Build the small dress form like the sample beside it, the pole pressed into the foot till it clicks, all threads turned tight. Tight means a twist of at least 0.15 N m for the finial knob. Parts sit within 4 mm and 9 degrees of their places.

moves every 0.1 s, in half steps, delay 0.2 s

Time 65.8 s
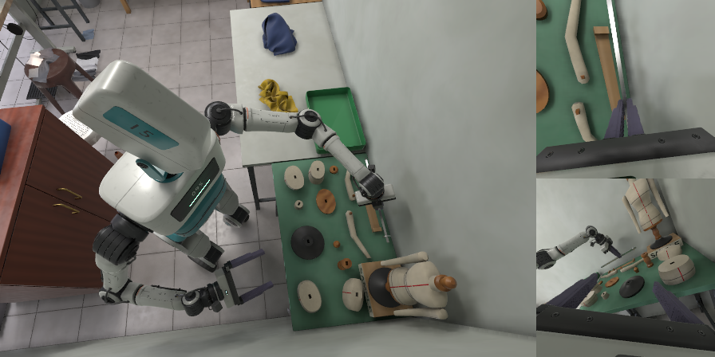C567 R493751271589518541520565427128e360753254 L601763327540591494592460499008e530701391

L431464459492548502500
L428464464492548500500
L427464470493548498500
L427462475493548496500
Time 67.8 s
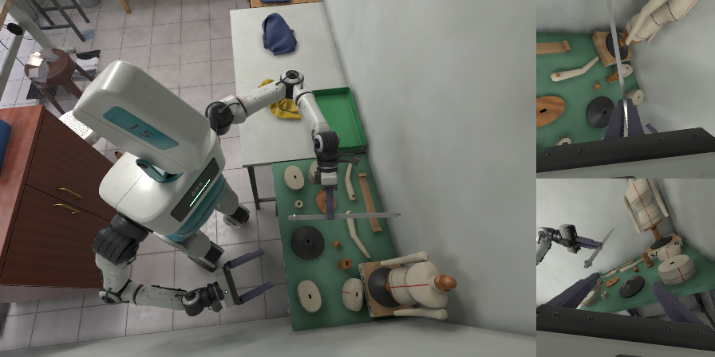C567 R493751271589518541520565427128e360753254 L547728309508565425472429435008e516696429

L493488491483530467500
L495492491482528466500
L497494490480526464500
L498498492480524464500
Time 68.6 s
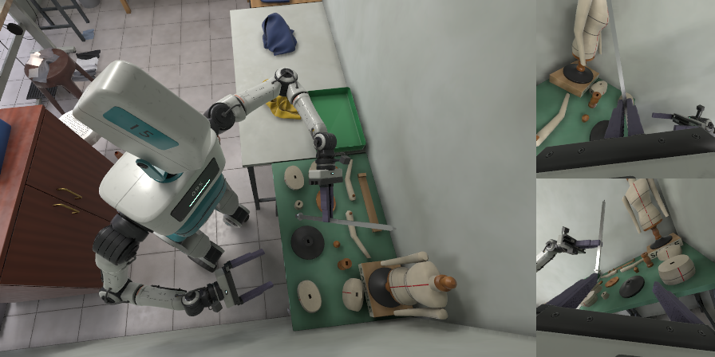C567 R493751271589518541520565427128e360753254 L545727305503539408422444473008e510701435

L489524489478508458500
L484528488478506458500
L477530484478502458500
L472532483478496458500
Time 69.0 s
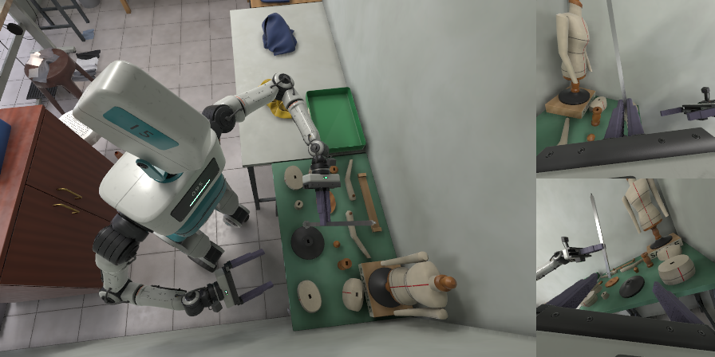C567 R493751271589518541520565427128e360753254 L543732302506522403406468487008e506711436

L463530479478492456500
L461526480481490460500
L473514487489492476500
hold
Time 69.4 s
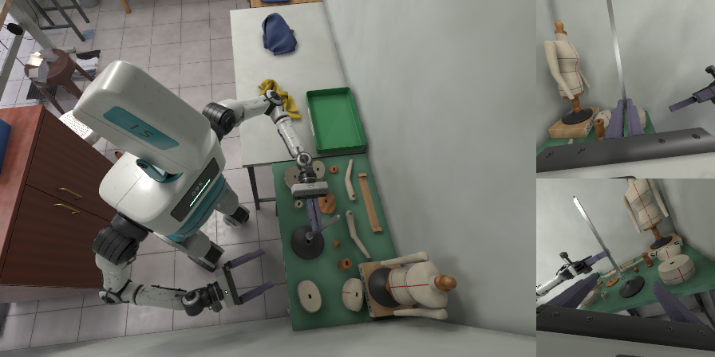C567 R493751271589518541520565427128e360753254 L535740298516501401401498484008e492735432

hold
hold
L500506500499502498500
L500514500
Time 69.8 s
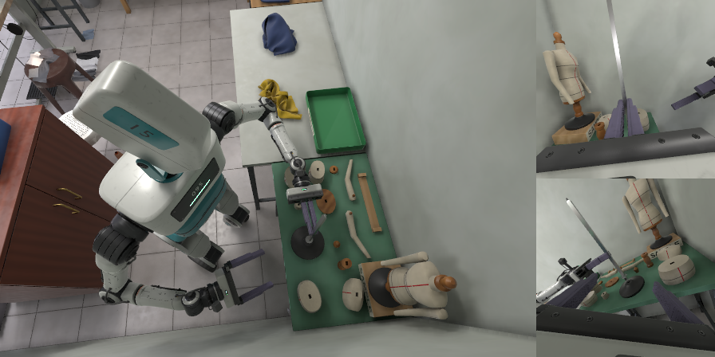C567 R493751271589518541520565427128e360753254 L534740298517501401401499483008e490737431

L500516500499502498500
L500512500
hold
hold
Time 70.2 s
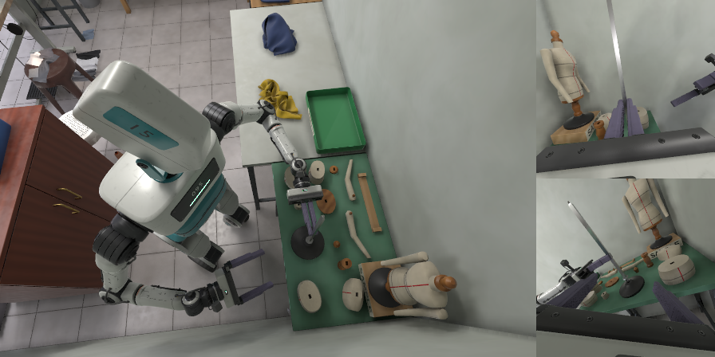C567 R493751271589518541520565427128e360753254 L535743298515501401401501485008e488740430

hold
hold
hold
L498498501
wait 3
L500506500e500500500
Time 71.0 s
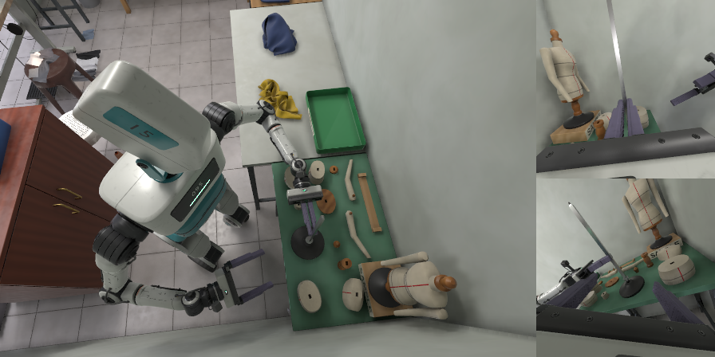C567 R493751271589518541520565427128e360753254 L534743298515501401401501485008e487740430

L500514500
L500510500
L500504500
hold
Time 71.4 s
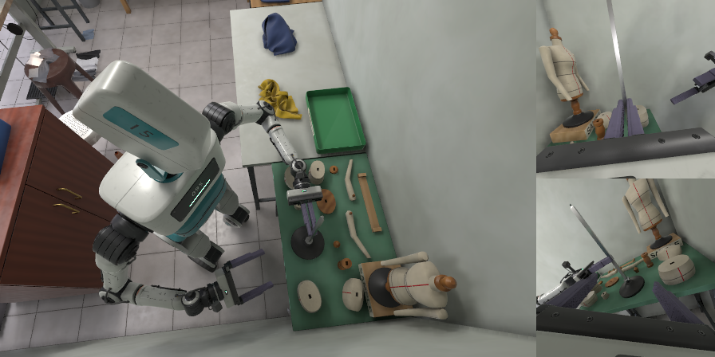C567 R493751271589518541520565427128e360753254 L534745298515501401401500485008e487740430

hold
L500512500
L500524500
L500524500502500499500
L500518500504500501500
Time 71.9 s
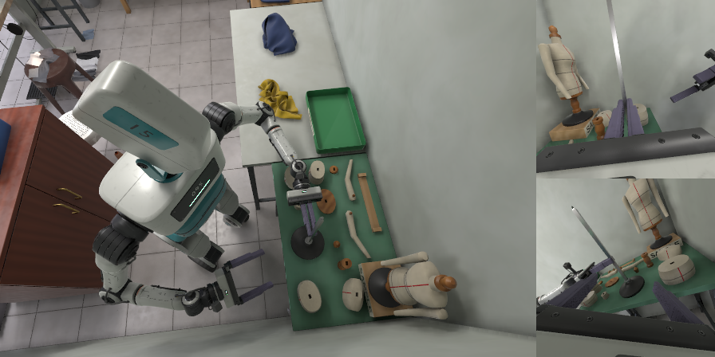C567 R493751271589518541520565427128e360753254 L534748298515500401401501485008e485742428

L500516500506500500500
L501522502508500500500
hold
hold
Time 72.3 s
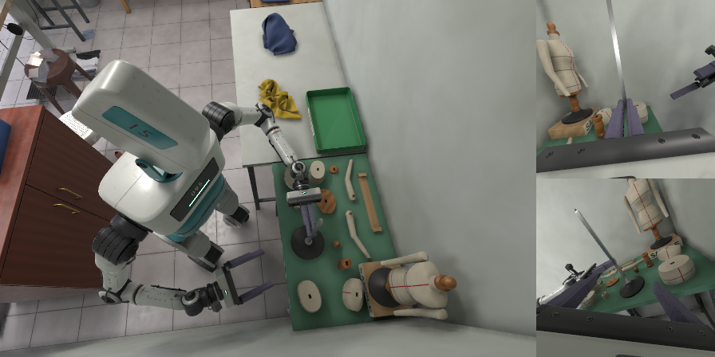C567 R493751271589518541520565427128e360753254 L534749297515502401401501485008e486742428

L502512501502500501500
L502502501500500500500
L501496502498500499500
L501494502
L500492500
